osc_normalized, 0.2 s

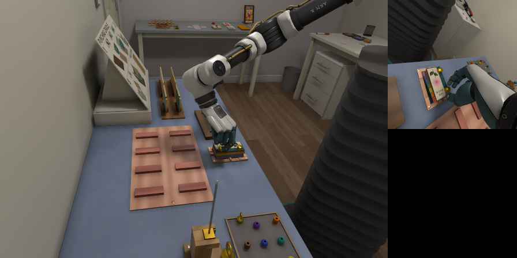R 312 -433 827, 1 0 -100, 8 100 0, 17, tips 15 31 124, 24 62 126, 6 63 126, -10 40 66, -22 39 59. Base. Camera 892 -176 1310, -70 -44 -57, -56 82 5

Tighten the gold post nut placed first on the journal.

[0.001, -0.004, -0.001, -0.001, 0.003, 0.618, 0.65, 0.000, 0.000, 0.000, 0.000, 0.000, 0.000, 0.000, 0.000, 0.000, 0.000, 0.000, 0.000, 0.000, 0.000, 0.000, 0.000, 0.000, 0.000]
